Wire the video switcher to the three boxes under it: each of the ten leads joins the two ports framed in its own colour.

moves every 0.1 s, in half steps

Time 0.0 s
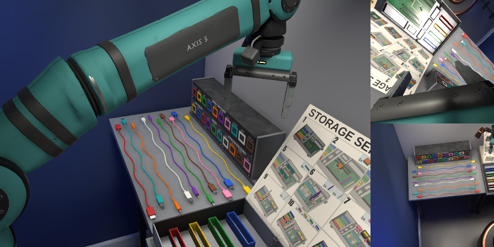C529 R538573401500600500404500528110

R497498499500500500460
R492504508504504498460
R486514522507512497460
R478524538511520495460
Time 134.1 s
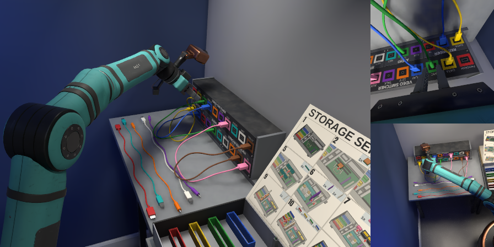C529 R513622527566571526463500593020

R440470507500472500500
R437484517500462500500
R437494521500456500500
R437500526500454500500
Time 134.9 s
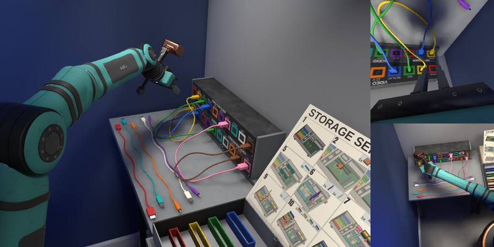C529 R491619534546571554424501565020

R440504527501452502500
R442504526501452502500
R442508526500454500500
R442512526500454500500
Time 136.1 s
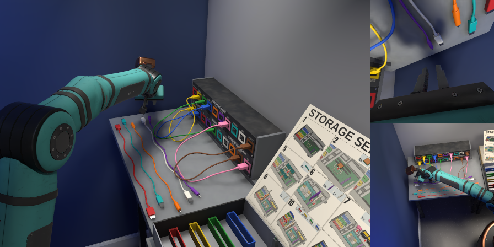C529 R466640548496571571400500494020

R496566506500490500500
R497538503500494500500
hold
hold
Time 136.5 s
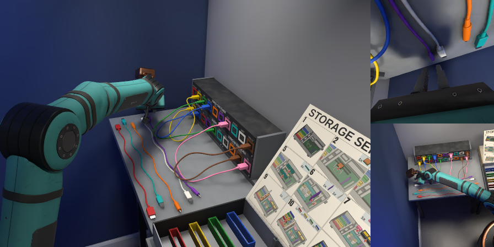C529 R465649549492571570401500489020

hold
R501500497500496500500
R500504496500494500500
R500506496500488500500
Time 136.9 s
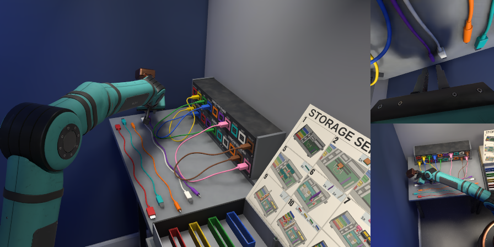C529 R466650549490571570401500486020

R498508495501486502500
R498510495503484501500
R498516495500484500500
R498520495500486500500
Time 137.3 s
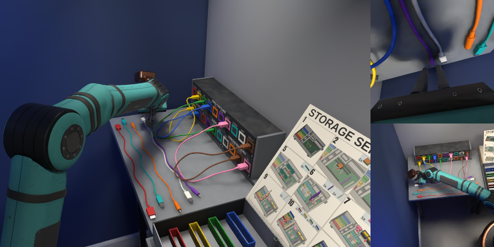C529 R465652548484571569403500477020

R498524496500490500500
R498524496500494500500
R498518496
R499510498
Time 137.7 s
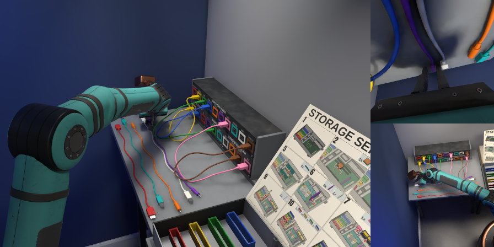C529 R465656548481571568404500474020

hold
hold
R499500498500500500480
hold
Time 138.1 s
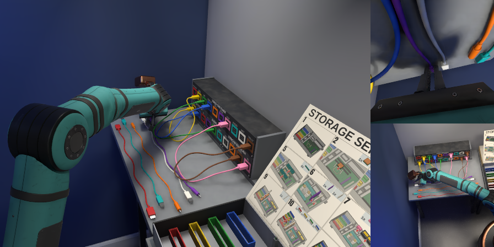C529 R465656548481570569404500474009

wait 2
R499496498
R498482496500506500500
R497464493500514500500
R493444485500526500500
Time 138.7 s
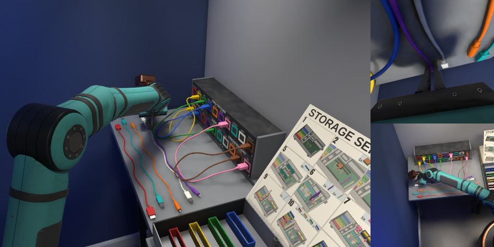C529 R465654548483570569403500477009

R488436477500534500500
R480438465500540500500
R474444457502544499500
R472450447501546497500
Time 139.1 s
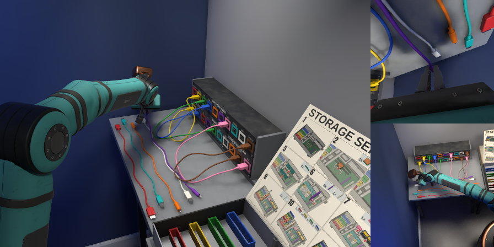C529 R463646544496571571400499495009

R475454439499548498500
R481456428500548500500
R488458420500548500500
R496460412500548500500
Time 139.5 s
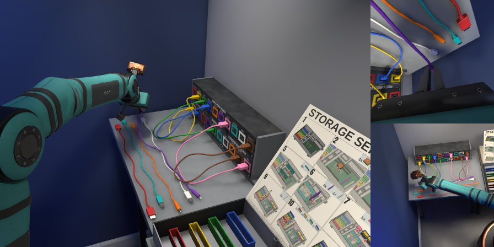C529 R459637532518571568404500526009

R505462408500548500500
R520462412500548500500
R538462419500548500500
R566462431499548498500
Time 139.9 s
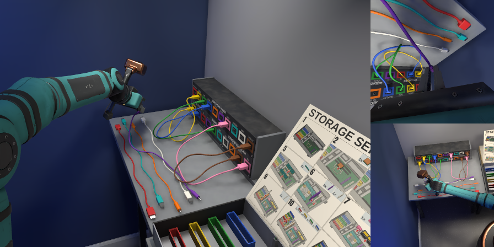C529 R461631517536570561415499552009

R588462443499548498500
R611462455499546498500
R627462465500546500500
R635462473498544501500
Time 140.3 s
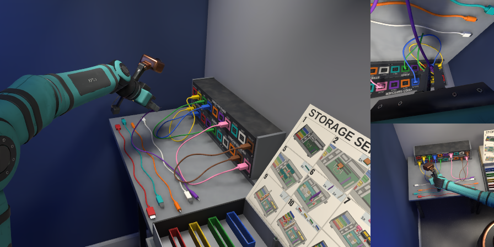C529 R478625509552570549432500573009

R635464475500544500500
R630466477499542498500
R619472478499538498500
R602486483499532498500
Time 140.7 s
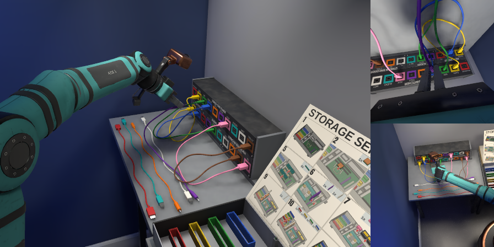C529 R500620505562571535451500587009

R580504488500526500500
R558528494500518500500
R539554498500512500500
R525578502
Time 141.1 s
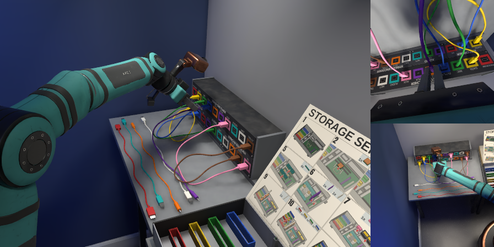C529 R512623504566571527463500593009

R514594511
R506592528
R502580543
R501558548
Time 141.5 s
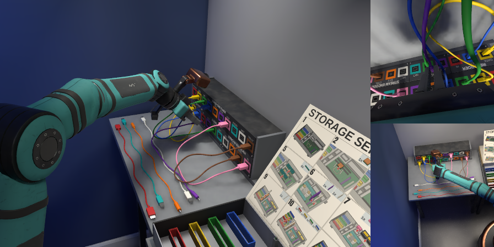C529 R514639508566571526464500593009

R504542544
R513522534
R521512523
R519504513
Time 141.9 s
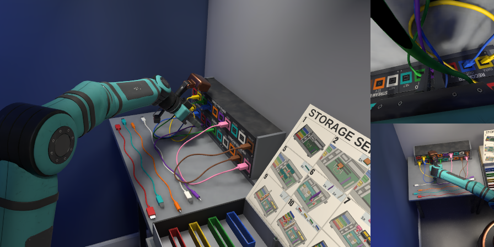C529 R516645514566571526464500593009

hold
hold
hold
hold
R503496501
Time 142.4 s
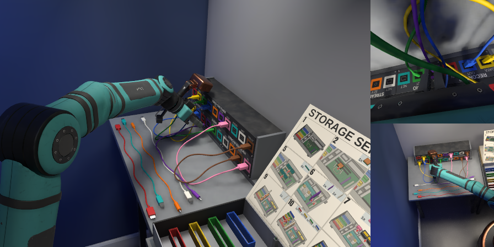C529 R517645515566571526464500593009

R506496504498500501500
R511496504
R511498504
R510496502
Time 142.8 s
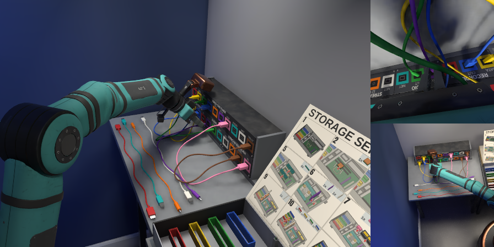C529 R518645516566571525464500593009

R512496503
R513498505
R513498505
R513498505
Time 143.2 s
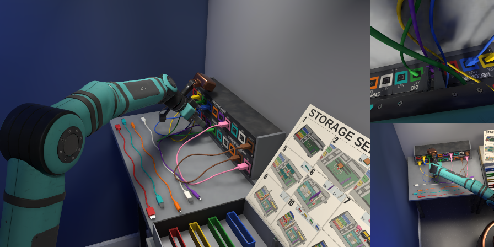C529 R520645517565571525464500593009

R515498504
R518498505
R518498507
R521500508
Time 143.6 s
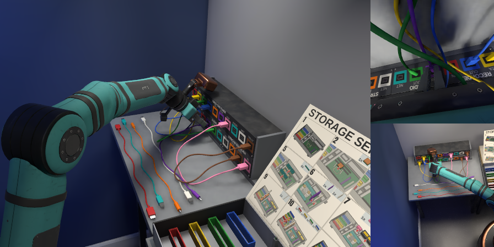C529 R521645517565572525464500593009

R518498507
R524498509
R500498500
hold
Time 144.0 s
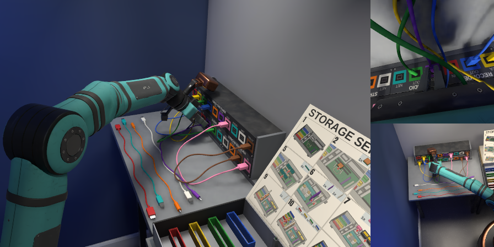C529 R521645517565572524464501593010

hold
hold
R504498498500500500500
hold
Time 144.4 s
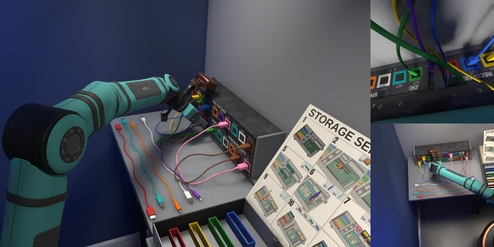C529 R522645517565571525464500593009

R502498499501500497511
hold
R497498497
R494498496
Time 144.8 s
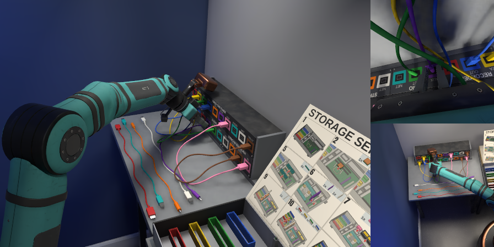C529 R521645517566571525464500593020

R488494492
R478488490
R468476482
R459466472
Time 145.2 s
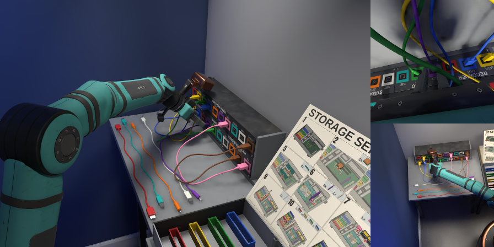C529 R518643515566571525464500593020

R461450456
R469436440
R480418435
R486400443
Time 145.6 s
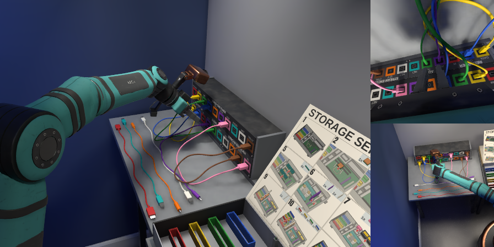C529 R513632506566570526464500593020

R491400451500506500500
R494414452500512500500
R497440444500522500500
R498464431500530500500
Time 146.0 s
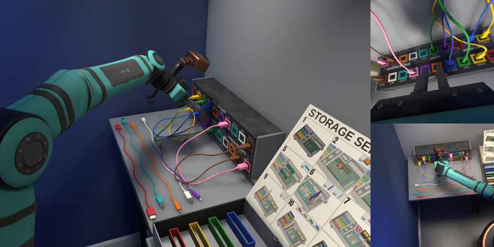C529 R512619497568571520471500596020

R498484422500538500500
R500498417500544500500
R501506414500546500500
R503508413498548501500
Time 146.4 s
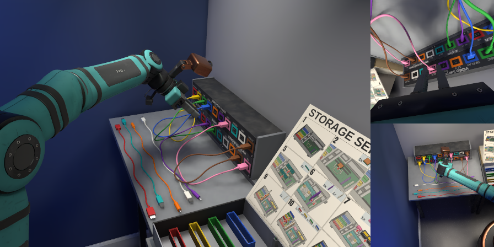C529 R512619484571571503496499600020

R502510411498548501500
R500512412498548501500
R500510412497546499500
R500510412499546498500
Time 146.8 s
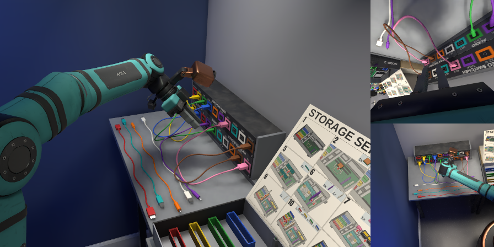C529 R512621469569571483523500597020

R500510412499548498500
R500510412498548501500
R498510413498548501500
R498510413498546501500
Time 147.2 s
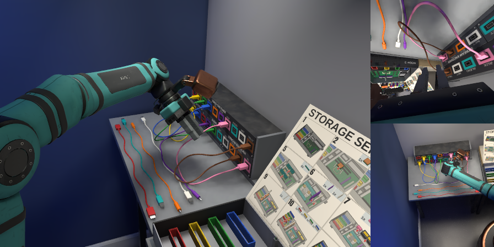C529 R512623454561571465549500587020

R498512413500548500500
R498512413500548500500
R499518415498548501500
R498524418498546501500
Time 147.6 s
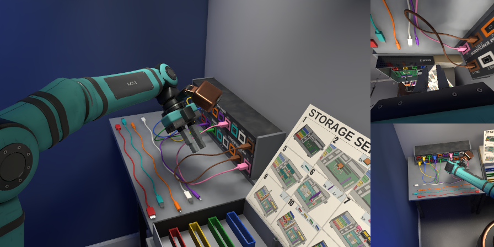C529 R512626439550571450571500570020

R501538423498546501500
R500556430500546500500
R502576445498540501500
R502590464498532501500
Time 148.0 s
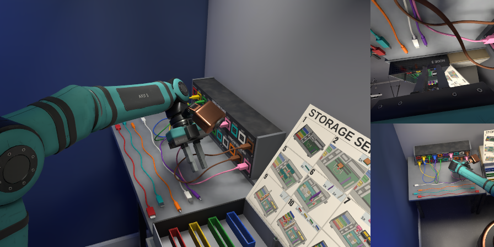C529 R513636428535571439587500550020

R500588480498522501500
R500572489500516500500
R498550495500510500500
hold
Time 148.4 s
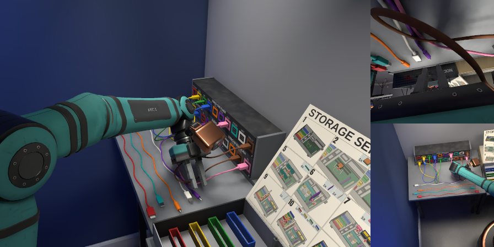C529 R513648427529570435591500542020

hold
hold
hold
R497512497
R494526496502502499500
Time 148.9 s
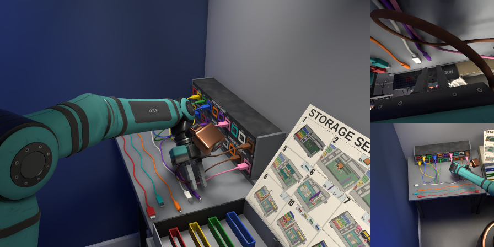C529 R513649427529571435591500541020

R495534498
R496530500
R497520503500498500500
R497514508500496500500
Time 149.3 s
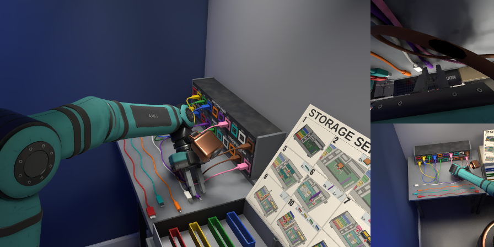C529 R513655427529571435591500541020

R496506511500494500500
R497504512500494500500
R496502511
R497500508
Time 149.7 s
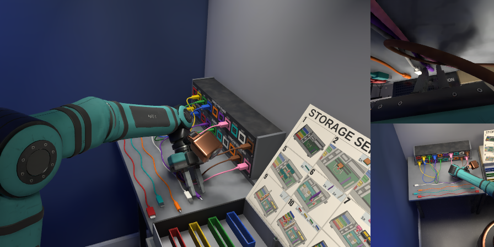C529 R512656429531571436590500544020

R498500505
hold
hold
hold
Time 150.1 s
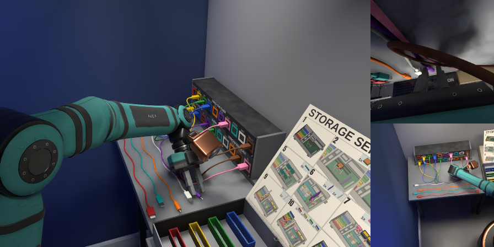C529 R512656429531570436590500544020

R497500499502500499480
hold
hold
hold
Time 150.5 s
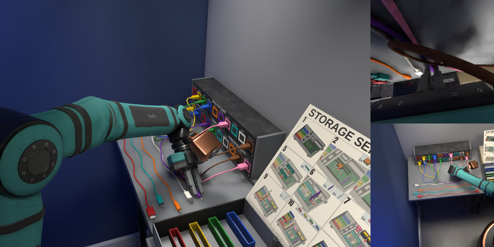C529 R512656429531571436590500544009

R499488498501496502500
R500470496501492502500
R495442494500486500500
R483420490500478500500
